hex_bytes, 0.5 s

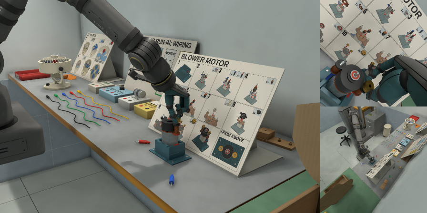R 44 287 790, 0 100 0, 83 0 56, 3, tips 4 29 105, 21 51 106, 6 37 60. Base. Camera 411, 0 30 95, 100 1 0

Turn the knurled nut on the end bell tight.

800800800800800800FFB8498007EB7D080B800800800813800800800
